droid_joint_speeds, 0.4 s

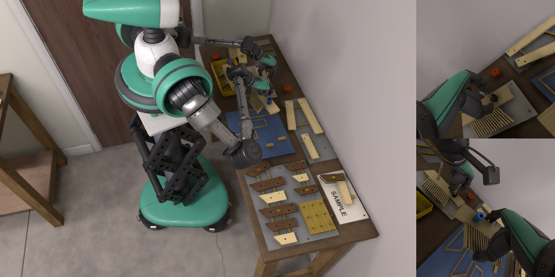R joints 29 45 -50 137 14 -96 63, 380 -124 995, 4 -5 -100, 100 -5 4, 83, tips 15 -2 124, 24 96 125, 6 96 125, -10 43 56, -22 42 51. L joints 42 21 -54 94 22 -72 39, 523 15 931, 0 -1 -100, -97 26 0, 33, tips 15 -23 124, 24 -71 126, 6 -71 125, -10 -41 63, -22 -40 57. Torso joints 363. Base. Camera -215 -915 2033, 23 54 -81, 89 -45 -4

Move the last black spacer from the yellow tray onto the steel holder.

[0.00, 0.00, 0.00, 0.00, 0.00, -0.01, 0.00, 0.29, 0.000, 0.000, 0.000, 0.000, 0.000, 0.000, 0.000, 0.000, 0.000, 0.000, 0.000, 0.000, 0.000, 0.000, 0.000, 0.20, 0.02, 0.13, 0.23, 0.19, -0.37, -0.03, 0.65, 0.000, 0.000, 0.000, 0.000, 0.000, 0.000, 0.000, 0.000, 0.000, 0.000, 0.001, 0.006, 0.001, 0.002, 0.003, -0.002, 0.000, 0.000, 0.000]
